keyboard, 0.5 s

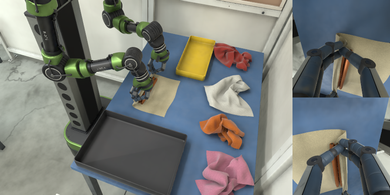R -38 845 732, -21 97 8, -91 -23 36, 0, tips 0 -4 145, 12 5 147, -12 5 147. L 44 843 921, -21 98 8, 91 22 -36, 0, tips 0 4 145, 12 -5 147, -12 -5 148. Base. Camera 892, 0 75 66, 100 0 0

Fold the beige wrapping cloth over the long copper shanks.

R> d19 f7 s8 i2 j5 L> d18 f8 s7 i2 j5
